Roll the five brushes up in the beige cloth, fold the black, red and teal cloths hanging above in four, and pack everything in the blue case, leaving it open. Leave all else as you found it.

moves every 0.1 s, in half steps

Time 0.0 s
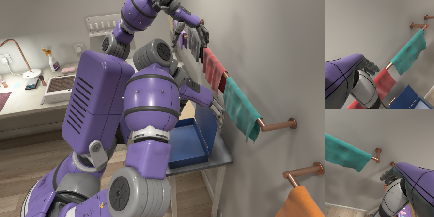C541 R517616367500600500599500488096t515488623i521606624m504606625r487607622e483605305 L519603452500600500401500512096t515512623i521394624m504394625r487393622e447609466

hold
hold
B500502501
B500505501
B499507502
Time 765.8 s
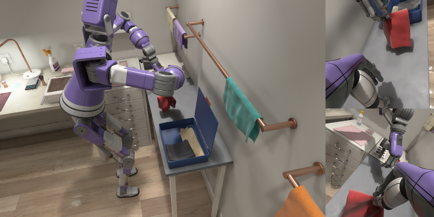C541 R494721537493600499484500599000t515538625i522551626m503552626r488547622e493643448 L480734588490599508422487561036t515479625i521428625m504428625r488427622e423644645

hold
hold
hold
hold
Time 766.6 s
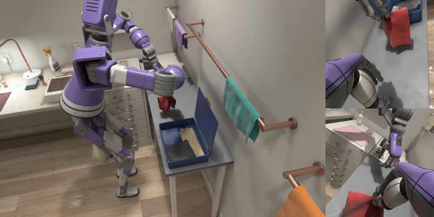C541 R495721537493600499484500599000t515538625i522551626m503552626r488547622e493643448 L480734588490599508422487561036t515479625i521428625m504428625r488427622e423644645

hold
hold
hold
hold
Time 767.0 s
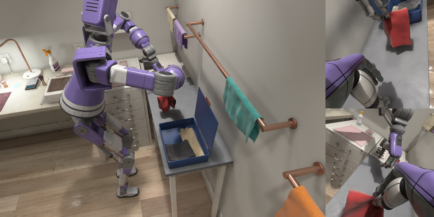C541 R495721537493600499484500599000t515538625i522551626m503552626r488547622e493643448 L480734588490599508422487561036t515479625i521428625m504428625r488427622e423644645

hold
hold
hold
hold
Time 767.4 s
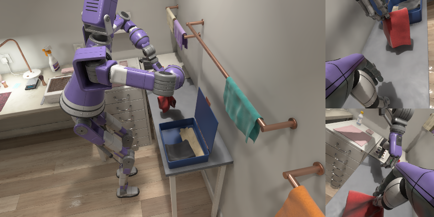C541 R495721537493600499484500599000t515538625i522551626m503552626r488547622e493643448 L480734588490599508422487561036t515479625i521428625m504428625r488427622e423644645

R501502496
R506504489502500501500
R511510481504500499500e492508482
R516516474506500500500e488514474
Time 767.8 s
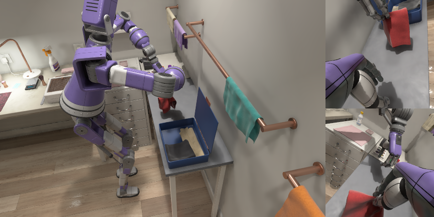C541 R496721535493600501484498599000t515538625i522551626m503552626r488547622e493644446 L480734588490599508422487561036t515479625i521428625m504428625r488427622e423644645

R519520466506500500500
R521522461508500501500
R523522459508502501500
R523522459508502501500
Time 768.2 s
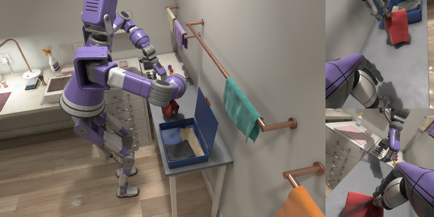C541 R500726528493600506484493598000t515538625i522551626m503552626r488547622e488649438 L480734588490599508422487561036t515479625i521428625m504428625r488427622e423644645

R520520463508500501500
R515518465508500501500
R512516468508500501500
R508514471508500501500
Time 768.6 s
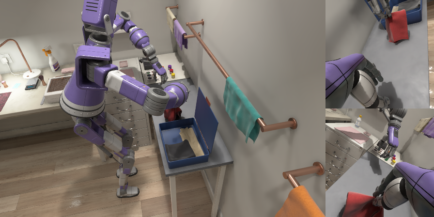C541 R503729521492599512484487598000t515538625i522551626m503552626r488547622e484655432 L480734588490599508422487561036t515479625i521428625m504428625r488427622e423644645

R506512472508502501500
R506510472508502501500
R506510472508500501500
R505510474508500501500e485510484
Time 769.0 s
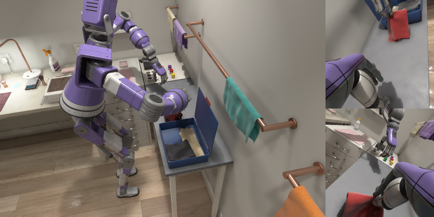C541 R504731515492598518485481597000t515538625i522551626m503552626r488547622e479658428 L480734588490599508422487561036t515479625i521428625m504428625r488427622e423644645

R502512475506500500500
R502512475506500502500
R502510477508500503500
R502512475508502503500
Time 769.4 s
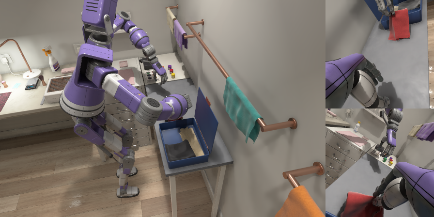C541 R505734511491597523485476596000t515538625i522551626m503552626r488547622e476660425 L480734588490599508422487561036t515479625i521428625m504428625r488427622e423644645

R499512478506500500500
R500512477506500500500
R499510478506500500500
R499510478506500502500
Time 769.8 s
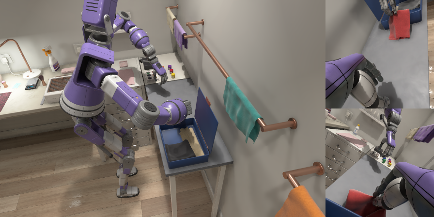C541 R505736506491596527486472595000t515538625i522551626m503552626r488547622e473663422 L480734588490599508422487561036t515479625i521428625m504428625r488427622e423644645

R499512478506500502500
R502510477506502500500
R500510477506502500500
R500508477506500502500
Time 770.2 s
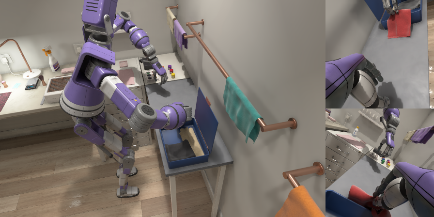C541 R505738502490594532487467594000t515538625i522551626m503552626r488547622e470665420 L480734588490599508422487561036t515479625i521428625m504428625r488427622e423644645

R498508476506500502500
R498506476506500502500
R498506476504500499500
R498504476504500499500e494496494
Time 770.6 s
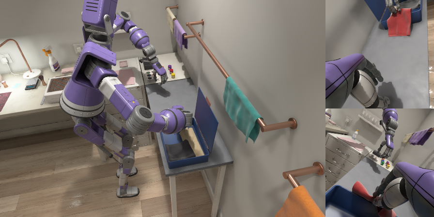C541 R504739497489593535487464592000t515538625i522552626m503552626r488547622e467666419 L480734588490599508422487561036t515479625i521428625m504428625r488427622e423644645

R498504476504500501500
R498504476504500501500
R498506476504500501500
R498504476
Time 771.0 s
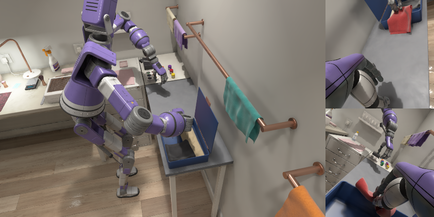C541 R504740492489592538487461591000t515538625i522552626m503552626r488547622e466666418 L480734588490599508422487561036t515479625i521428625m504428625r488427622e423644645

R498504476504500501500e486508493
R500504477e486512493
R499504478504500501500e489508494
R498502482
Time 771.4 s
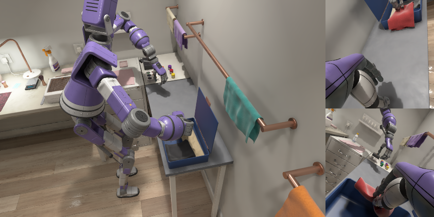C541 R503741487488591540487459590000t515538625i522552626m503552626r488547622e463668416 L480734588490599508422487561036t515479625i521428625m504428625r488427622e423644645

R500502487
R498502493
R499500496502500501500
hold
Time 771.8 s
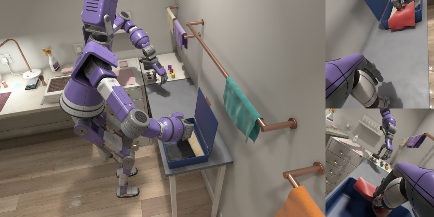C541 R503741486488591541487458590000t515538625i522552626m503552626r488547622e463668416 L480734588490599508422487561036t515479625i521428625m504428625r488427622e423644645

R500500500
hold
hold
hold
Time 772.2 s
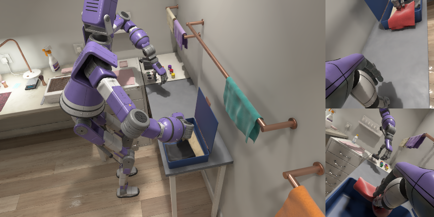C541 R503741486488590541487458590000t515538625i522552626m503552626r488547622e463668416 L480734588490599508422487561036t515479625i521428625m504428625r488427622e423644645

hold
hold
R501500498
R502500494
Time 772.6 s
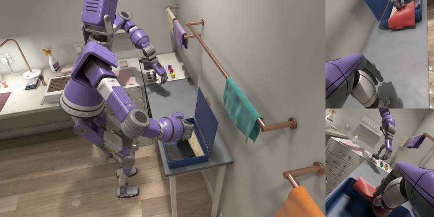C541 R503741485488590541487458590000t515538625i522552626m503552626r488547622e463668416 L480734588490599508422487561036t515479625i521428625m504428625r488427622e423644645

R503498486
R502498482
R504496476502500501500e489504496
R505496474
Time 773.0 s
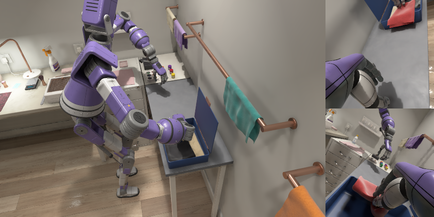C541 R504740481488590542488457589000t515538625i522552626m503552626r488547622e462668415 L480734588490599508422487561036t515479625i521428625m504428625r488427622e423644645

R505496474504500499500
R504498472
R504496472502500501500
R506496472502500501500
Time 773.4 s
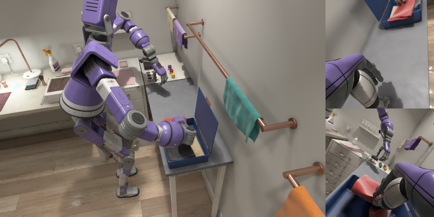C541 R505739476488589544488455588000t515538625i522552626m503552626r488547622e460668414 L480734588490599508422487561036t515479625i521428625m504428625r488427622e423644645

R507498475502500501500
R507500475502500501500
R508500477
R509500480502500501500e499512504
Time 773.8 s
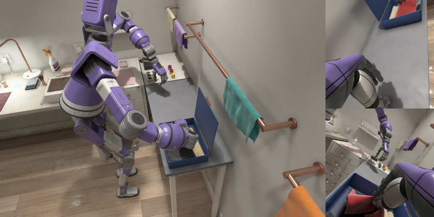C541 R506739471488589545488454588000t515538625i522552626m503552626r488547622e460668414 L480734588490599508422487561036t515479625i521428625m504428625r488427622e423644645

R511500483
R512502485
R518500492
R519502494
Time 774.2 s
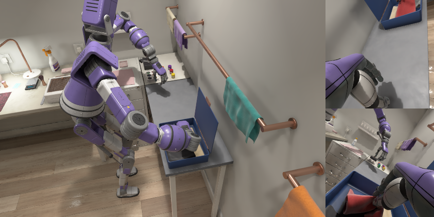C541 R509739468488588545488453588000t515538625i522552626m503552626r488547622e461670416 L480734588490599508422487561036t515479625i521428625m504428625r488427622e423644645

R518502498e509514516
R516502497e505516515
R511504500e505510510
R507504498
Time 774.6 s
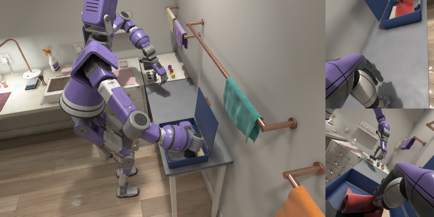C541 R512740468488588545488453588000t515538625i522552626m503552626r488547622e463673419 L480734588490599508422487561036t515479625i521428625m504428625r488427622e423644645

hold
hold
hold
hold
hold
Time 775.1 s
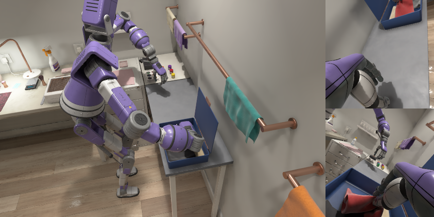C541 R512740468488588545488453588000t515538625i522552626m503552626r488547622e463673419 L480734588490599508422487561036t515479625i521428625m504428625r488427622e423644645

hold
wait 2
R500502500
R500506500
R498508499
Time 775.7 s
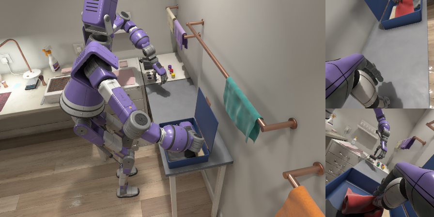C541 R512741468488588545488453588000t515538625i522552626m503552626r488547622e463673419 L480734588490599508422487561036t515479625i521428625m504428625r488427622e423644645

R496510501
R496510499
R496510499
R494508498
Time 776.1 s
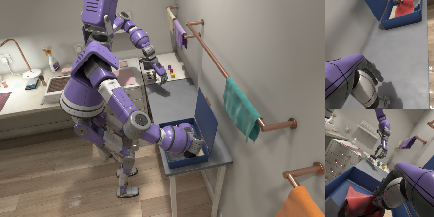C541 R511743467488588545488453588000t515538625i522552626m503552626r488547622e463674420 L480734588490599508422487561036t515479625i521428625m504428625r488427622e423644645

R492508499
R492506499
R491506497
R491506497
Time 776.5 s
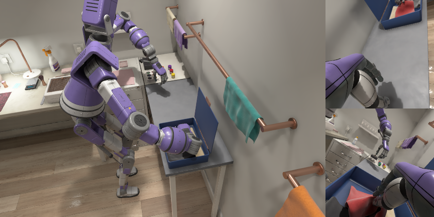C541 R509744467488588545488453588000t515538625i522552626m503552626r488547622e462674419 L480734588490599508422487561036t515479625i521428625m504428625r488427622e423644645

R491508497
R492506499
R492506499
R490506498
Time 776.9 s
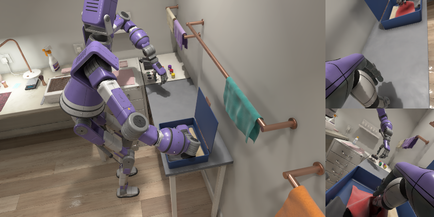C541 R508746467488588545488453588000t515538625i522552626m503552626r488547622e461675419 L480734588490599508422487561036t515479625i521428625m504428625r488427622e423644645

R491508497
R491508497
R492508497
R492506497
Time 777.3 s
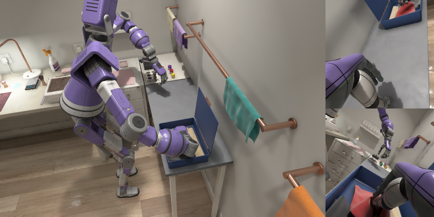C541 R506747466488588545488453588000t515538625i522552626m503552626r488547622e460675418 L480734588490599508422487561036t515479625i521428625m504428625r488427622e423644645

R491508497
R491508497
R492508497
R494506498
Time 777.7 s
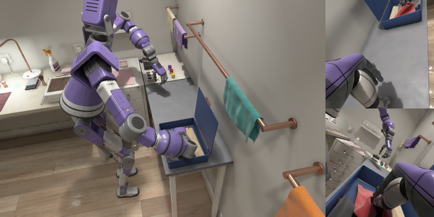C541 R504748466488588545488453588000t515538625i522552626m503552626r488547622e459676418 L480734588490599508422487561036t515479625i521428625m504428625r488427622e423644645

R494504498
R496502499
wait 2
R500498500
R502496501
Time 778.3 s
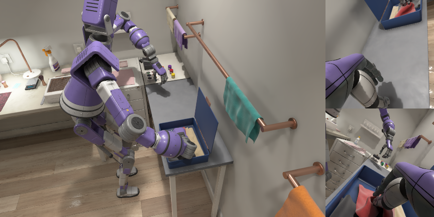C541 R504749465488588545488453588000t515538625i522552626m503552626r488547622e458676417 L480734588490599508422487561036t515479625i521428625m504428625r488427622e423644645

R506492500498500499500
R510488502
R512482502496500499500
R511480504496500499500
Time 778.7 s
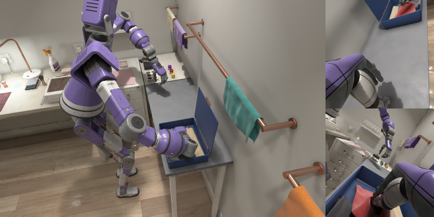C541 R505747466488589544488455588000t515538625i522552626m503552626r488547622e459674417 L480734588490599508422487561036t515479625i521428625m504428625r488427622e423644645

R511476504494500500500
R509476505492500499500
R509470505488500498500
R505466508486500497500
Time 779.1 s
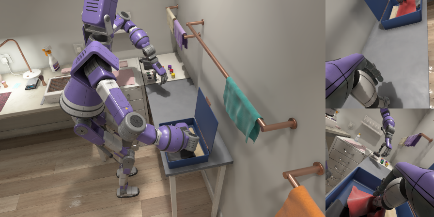C541 R507742466489592538487460591000t515538625i522552626m503552626r488547622e459670414 L480734588490599508422487561036t515479625i521428625m504428625r488427622e423644645

R503460510486498497500e499460480
R500456511484498496500
R500454511482500498500
R498458510484500498500
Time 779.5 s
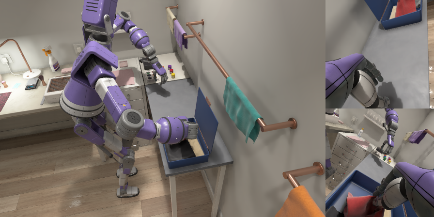C541 R508733468491596527486472595000t515538625i522552626m503552626r488547622e458663410 L480734588490599508422487561036t515479625i521428625m504428625r488427622e423644645

R500452506484498496500
R500450500484498496500
R498448493484500498500
R498448489484500498500
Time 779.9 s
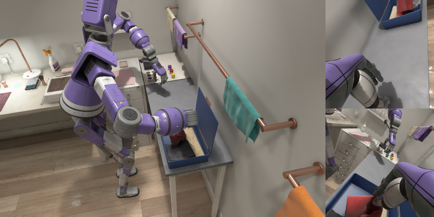C541 R508724468492598516485483597000t515538625i522551626m503552626r488547622e457656408 L480734588490599508422487561036t515479625i521428625m504428625r488427622e423644645

R498446487484498498500
R500450483486498497500
R501456473488498498500
R503466461490500498500
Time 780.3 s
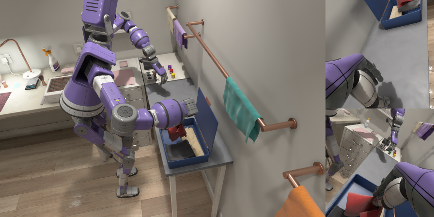C541 R508713464494600505484494598000t515538625i522551626m503552626r488547622e455651405 L480734588490599508422487561036t515479625i521428625m504428625r488427622e423644645

R505478451492500499500
R508488441492500499500
R509494433492498499500
R511498429494500500500
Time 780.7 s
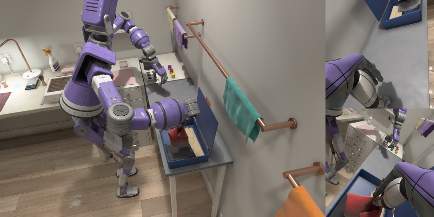C541 R509710452495600499483500599000t515538625i522551626m503552626r488547622e452648403 L480734588490599508422487561036t515479625i521428625m504428625r488427622e423644645

R510500431494500500500
R511498429494500500500
R511498428494500500500
R511498429494500500500
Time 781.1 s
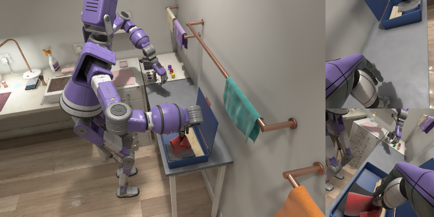C541 R511710437495600496484503599000t515538625i522551626m503552626r488547622e451647403 L480734588490599508422487561036t515479625i521428625m504428625r488427622e423644645

R510500431492500499500
R509502433492500497500e506492500
R509508439492498497500
R510514444492500499500
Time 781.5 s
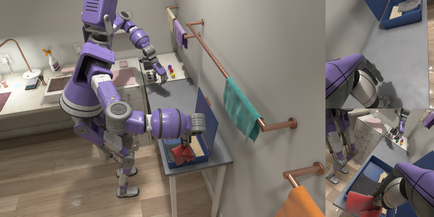C541 R513710423497600491483508598000t515538625i522551626m503552626r488547622e452646403 L480734588490599508422487561036t515479625i521428625m504428625r488427622e423644645

R507524451492500499500
R507528458490500498500
R507528464490498498500
R506524470492498499500
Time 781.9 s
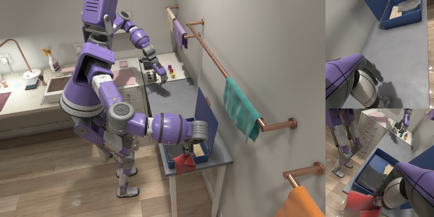C541 R514715415497599486483513598000t515538625i522551626m503552626r488547622e454648404 L480734588490599508422487561036t515479625i521428625m504428625r488427622e423644645

R503518480494500498500
R502512488496500499500
hold
R501502498498500499500
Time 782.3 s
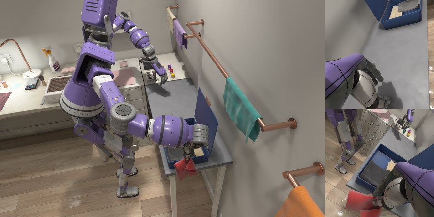C541 R515718411498598483483517597000t515538625i522551626m503552626r488547622e455649405 L480734588490599508422487561036t515479625i521428625m504428625r488427622e423644645

hold
hold
hold
hold
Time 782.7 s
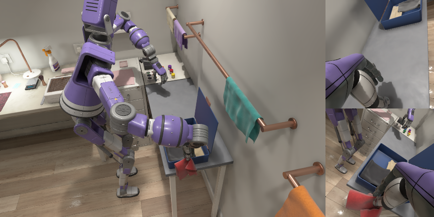C541 R515718411498598482483517597000t515538625i522551626m503552626r488547622e454649405 L480734588490599508422487561036t515479625i521428625m504428625r488427622e423644645

hold
hold
hold
hold
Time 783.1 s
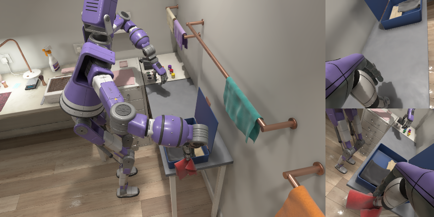C541 R515718411498598482483517597000t515538625i522551626m503552626r488547622e454649405 L480734588490599508422487561036t515479625i521428625m504428625r488427622e423644645

R501504503
R501510503497500501500
R502522505495500502500
R504530506493500502500
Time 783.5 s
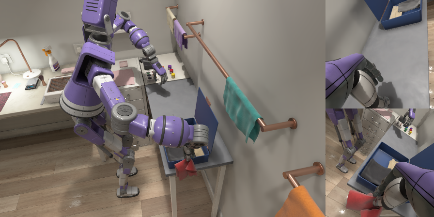C541 R515721411497598480483519597000t515538625i522551626m503552626r488547622e455650405 L480734588490599508422487561036t515479625i521428625m504428625r488427622e423644645

R506536506493500502500
R507540511491498501500
R504542512489498500500
R503536516489500500500
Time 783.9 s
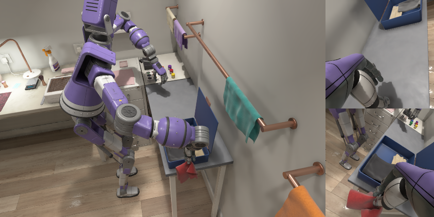C541 R516729413496596473482525595000t515538625i522551626m503552626r488547622e458653407 L480734588490599508422487561036t515479625i521428625m504428625r488427622e423644645

R500530519489500500500
R498524523490498498500
R496520522490498498500
R496518524490498498500
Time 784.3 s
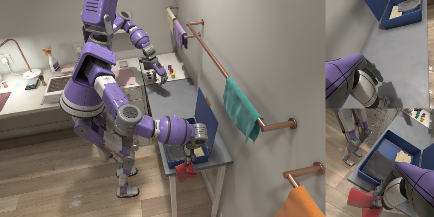C541 R516734417497594466481533593000t515538625i522551626m503552626r488547622e458655408 L480734588490599508422487561036t515479625i521428625m504428625r488427622e423644645

R496518524489500500500
R496516524491500501500
R496514524492500499500
R494512523492498497500
